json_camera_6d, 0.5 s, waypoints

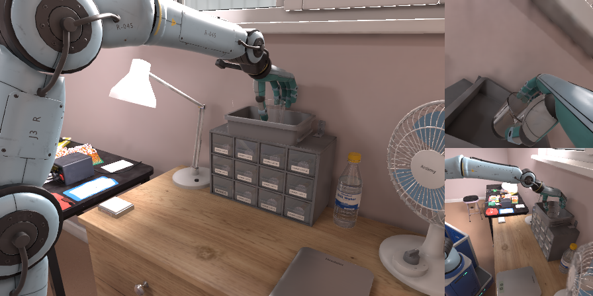R 148 -118 922, 18 81 55, 57 -55 61, 71, tips 18 12 148, 25 102 149, 4 101 149, -15 95 145, -32 97 130. Camera 518, 0 -94 -35
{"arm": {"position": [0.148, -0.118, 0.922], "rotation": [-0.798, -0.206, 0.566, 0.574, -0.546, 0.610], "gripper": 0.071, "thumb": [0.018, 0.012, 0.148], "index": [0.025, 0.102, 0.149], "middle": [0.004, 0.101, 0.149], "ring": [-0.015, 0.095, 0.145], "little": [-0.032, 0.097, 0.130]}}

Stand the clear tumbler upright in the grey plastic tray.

{"arm": {"position": [0.148, -0.116, 0.923], "rotation": [-0.802, -0.206, 0.560, 0.569, -0.547, 0.614], "gripper": 0.074, "thumb": [0.018, 0.011, 0.148], "index": [0.025, 0.105, 0.149], "middle": [0.004, 0.103, 0.149], "ring": [-0.015, 0.097, 0.145], "little": [-0.032, 0.099, 0.130]}}
